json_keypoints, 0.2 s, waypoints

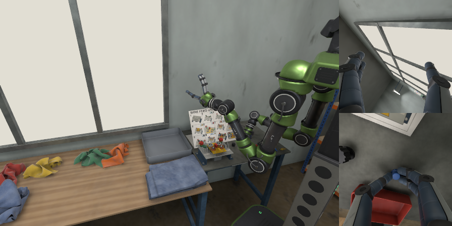R 415 -149 17, 0 -3 -100, 8 -100 3, 10, tips 0 -15 146, 12 13 147, -12 13 147. L 560 326 571, 77 16 62, 60 13 -79, 126, tips 0 75 145, 12 -74 147, -12 -74 147. Base. Camera -218 1068 924, 72 -52 -45, -58 -81 -1
{"right": {"points": [414.8, -144.9, 137.4, 413.9, -133.5, 17.0, 416.4, -163.8, 17.9], "thumb": [0.0, -14.6, 145.5], "index": [11.5, 12.5, 147.2], "middle": [-11.5, 13.2, 146.8]}, "left": {"points": [467.9, 306.2, 496.7, 604.4, 335.2, 513.2, 516.3, 316.4, 628.2], "thumb": [0.0, 75.2, 145.4], "index": [11.5, -74.0, 146.6], "middle": [-11.5, -74.0, 146.6]}, "base": [0.0, 0.0, 0.000]}

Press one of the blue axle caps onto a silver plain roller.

{"right": {"points": [414.9, -145.3, 134.8, 414.3, -139.3, 14.5, 416.0, -159.2, 15.2], "thumb": [0.0, -4.2, 141.0], "index": [11.5, 3.6, 143.5], "middle": [-11.5, 4.2, 143.1]}, "left": {"points": [468.3, 305.9, 496.7, 604.8, 334.9, 513.2, 516.7, 316.1, 628.2], "index": [11.5, -74.1, 146.5], "middle": [-11.5, -74.1, 146.5]}, "base": [0.0, -0.2, 0.000]}
